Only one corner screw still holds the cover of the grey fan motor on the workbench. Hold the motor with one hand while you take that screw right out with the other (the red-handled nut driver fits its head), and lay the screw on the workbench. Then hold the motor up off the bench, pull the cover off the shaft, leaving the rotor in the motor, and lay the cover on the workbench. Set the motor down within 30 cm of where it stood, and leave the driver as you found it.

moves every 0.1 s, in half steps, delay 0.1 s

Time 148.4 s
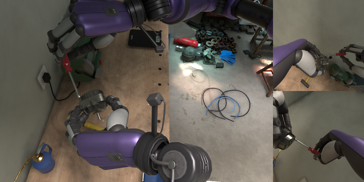C555 R446624372428569490443434452016t527558718i542599719m511600719r482575598l461574588e606634476 L473642333473545585590480539070t525468717i542369720m510373719r482425598l461427589e522648174

R498474484523508471500 L502516506476484552500
R500476485523510471500 L498516507477484554500
R501478487524514473500 L497518505475482554500e496496538
R503478487524516473500 L497518503475482554500e494490541
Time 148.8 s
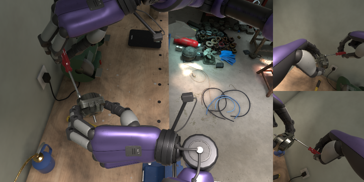C555 R446621371448585511425461447016t527558718i542599719m511600719r482575598l461574588e581624465 L471646333441540570581531550070t524468717i542369720m510374719r482425598l461427589e521646185

R505480486524518473500 L492514500475482554500e500502537
R505482488524522473500 L490514501475484554500e513532532
R506484490522524474500 L489514499477484554500e525558522
R506486492519522478500 L491510496480486549500e532570512
